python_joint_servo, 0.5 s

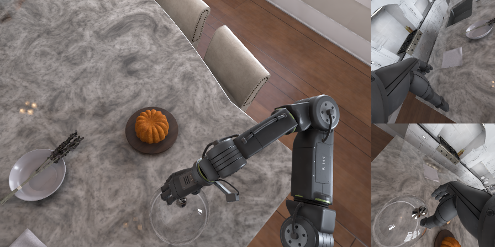R joints 39 110 -16 133 107 -61 19, 372 -317 279, 0 0 -100, 95 32 0, 60, tips 13 3 105, 18 76 105, 3 76 105, -10 76 102, -23 77 91. L joints 140 9 -115 86 105 -69 71, 525 -35 358, 0 0 -100, -100 0 0, 81, tips 13 10 103, 18 -89 104, 3 -90 105, -11 -90 102, -24 -88 86. Torso joints 777. Camera 407 -148 1009, -5 -47 -88, -100 0 6
right.servo_j([0.674, 1.925, -0.279, 2.317, 1.869, -1.060, 0.323])
right.gripper.move(0.060)
right.move_thumb(0.013, 0.003, 0.105)
right.move_index(0.018, 0.076, 0.105)
right.move_middle(0.003, 0.076, 0.105)
right.move_ring(-0.010, 0.076, 0.102)
right.move_little(-0.023, 0.077, 0.091)
left.servo_j([2.445, 0.155, -2.000, 1.502, 1.841, -1.206, 1.247])
left.gripper.move(0.081)
left.move_thumb(0.013, 0.010, 0.103)
left.move_index(0.018, -0.089, 0.104)
left.move_middle(0.003, -0.090, 0.105)
left.move_ring(-0.011, -0.090, 0.102)
left.move_little(-0.024, -0.088, 0.086)
torso.move(0.777)

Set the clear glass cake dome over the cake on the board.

right.servo_j([0.700, 1.948, -0.464, 2.378, 1.765, -0.928, 0.337])
right.gripper.move(0.046)
right.move_thumb(0.013, 0.010, 0.105)
right.move_index(0.018, 0.067, 0.105)
right.move_middle(0.003, 0.068, 0.105)
right.move_ring(-0.010, 0.068, 0.102)
right.move_little(-0.023, 0.070, 0.092)
